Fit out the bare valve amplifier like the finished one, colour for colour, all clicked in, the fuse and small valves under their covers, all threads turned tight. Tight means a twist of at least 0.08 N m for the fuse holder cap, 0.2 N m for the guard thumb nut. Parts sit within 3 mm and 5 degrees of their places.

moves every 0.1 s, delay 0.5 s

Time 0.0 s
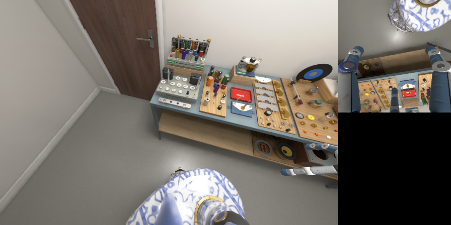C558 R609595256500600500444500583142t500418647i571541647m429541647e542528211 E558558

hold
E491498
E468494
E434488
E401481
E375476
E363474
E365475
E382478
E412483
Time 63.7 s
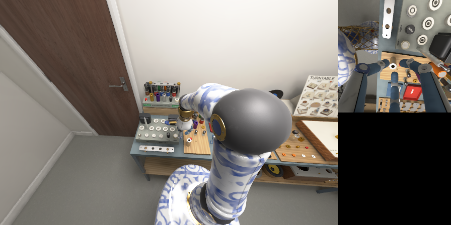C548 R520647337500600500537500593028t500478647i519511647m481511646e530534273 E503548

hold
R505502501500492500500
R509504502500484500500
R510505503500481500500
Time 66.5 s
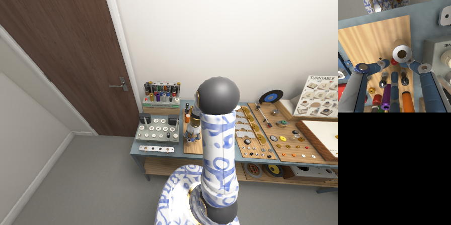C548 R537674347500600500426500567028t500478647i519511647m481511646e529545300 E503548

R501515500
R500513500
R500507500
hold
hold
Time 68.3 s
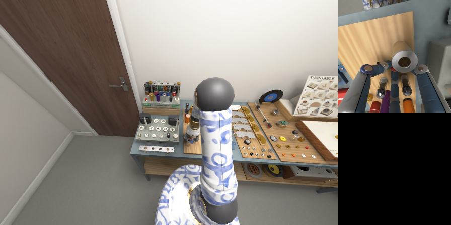C548 R537680347500600500426500567016t500485648i514508648m486508648e529548305 E503548

hold
hold
R500487500e496494491
R500472500
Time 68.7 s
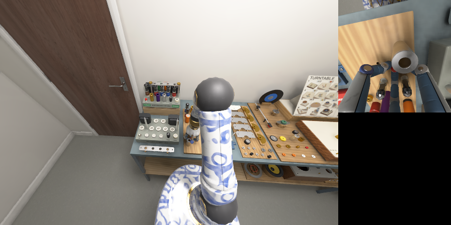C548 R537680347500600500426500567013t500486646i513507646m487508646e529548305 E503548

R497460498
R493456496500499500500
R480465489500493500500
R467478482499486500500
R458487478499483500500
R454491477500482500500
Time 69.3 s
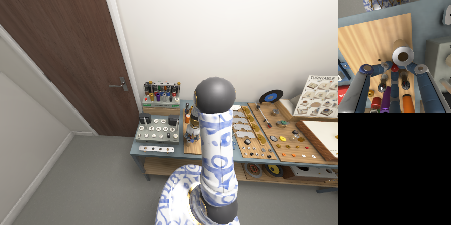C548 R537672347500600500426500567013t500486646i513507646m487508646e529543297 E503548

R453493476500482500500
R453493478499482500500
R453494482499482500500
R454495487499482501500
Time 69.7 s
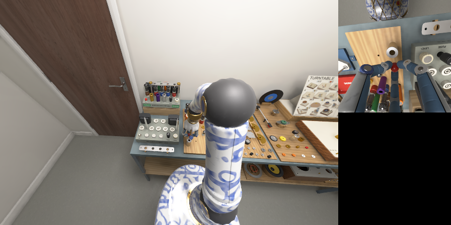C548 R530660343500600500419500559013t500486646i513507646m487508646e529538287 E503548

R454497493499482501500i485493492m513491493
R454498499500482501500
R454500504500482501500
R454502509500482501500e476511513
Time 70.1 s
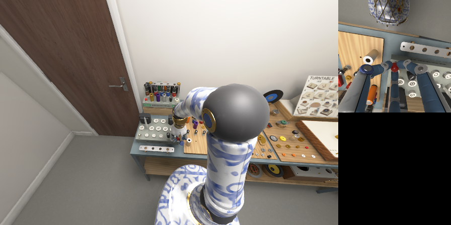C548 R508656331501600500406501533013t500486646i513507646m487508646e526536277 E503548

R455504515500482500500
R454505520500482500500
R455506524500482501500
R456507526500482501500
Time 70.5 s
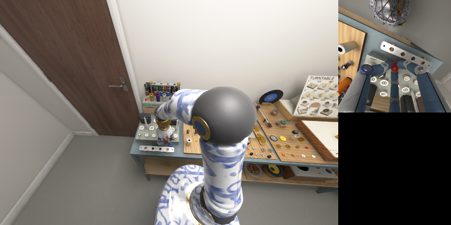C548 R489655329501600500400500507013t500486646i512508646m487507646e520538279 E503548

R457507526500483501500
R460507524501484501500i486491492m515492492
R471509518501488501500
R483510511501493501500
